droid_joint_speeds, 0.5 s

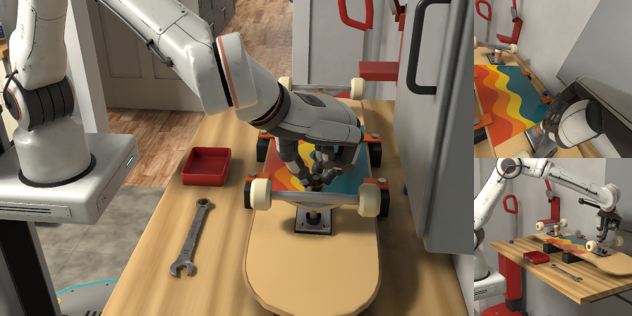R joints 37 26 86 28 82 -112, 641 -199 141, 5 23 -97, 81 55 18, 8, tips 22 52 177, 33 80 178, 8 82 178, -15 60 82, -31 59 75. Torso joints 492. Base. Camera 647 -903 573, -16 85 -50, 99 16 -4

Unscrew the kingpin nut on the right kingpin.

[-0.06, 0.62, -0.96, -0.82, 1.39, -1.39, 1.00, -0.003, -0.008, 0.002, 0.001, 0.004, 0.001, 0.000, 0.006, 0.002, 0.002, 0.001, -0.003, 0.001, 0.003, -0.002, 0.000, 0.000, 0.000, 0.000]
